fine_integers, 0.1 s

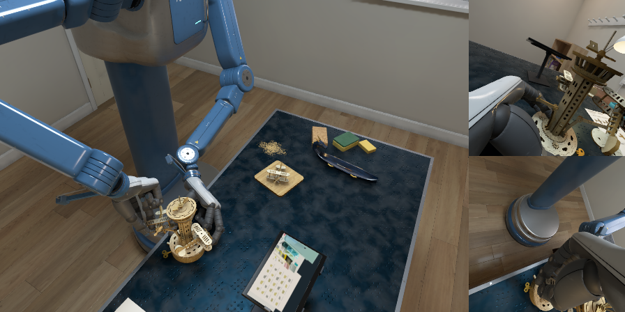R 387 -564 150, 38 -10 -92, -52 80 -30, 0, tips 21 57 176, 34 71 178, 9 76 177, -14 61 79, -31 59 72. L 461 -470 40, 14 -86 -49, -99 -11 -9, 86, tips 22 -4 177, 34 -95 178, 10 -127 178, -14 -61 80, -31 -59 73. Camera 895 -916 932, -38 63 -67, 86 51 -1
38696,-56363,15023,-8440,26565,-3006,0,2087,5704,17597,3396,7096,17787,866,7612,17701,-1410,6081,7942,-3133,5929,7196,46085,-46984,4038,16620,-15660,10573,8607,2151,-366,17698,3372,-9530,17833,971,-12675,17788,-1411,-6116,7952,-3123,-5936,7257

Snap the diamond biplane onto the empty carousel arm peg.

38643,-56305,14780,-8497,26648,-3096,0,2104,6564,17304,3132,6390,17499,893,7454,17723,-1416,6034,7971,-3024,5929,7261,46077,-47022,3951,16624,-15688,10561,7118,2099,-2079,17760,3271,-8512,17525,1001,-12062,17758,-1430,-6158,7917,-3071,-5930,7262
